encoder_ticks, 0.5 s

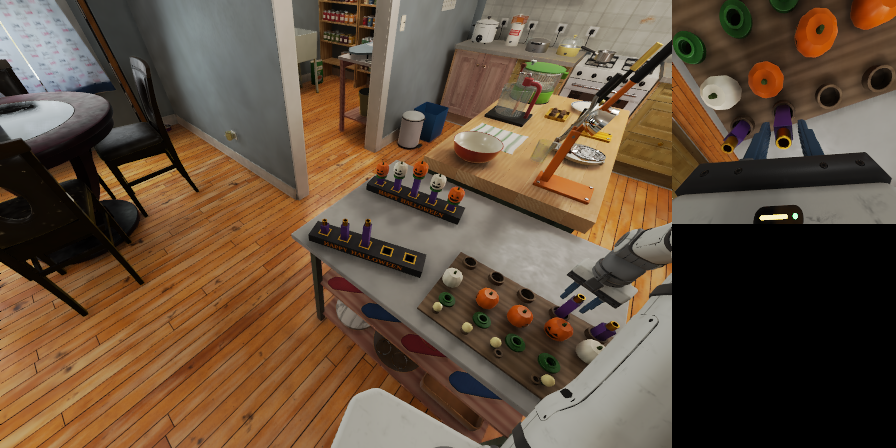R joints 22 44 90 0 46 9, 614 -224 92, 0 0 -100, 52 85 0, 39. Torso joints 551. Base. Camera -4 188 745, 63 33 -71, 46 -89 0
2300,2544,3074,2051,2572,2152,39,551,0,0,2048

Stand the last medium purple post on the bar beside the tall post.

2300,2540,3073,2051,2578,2152,0,551,0,0,2048
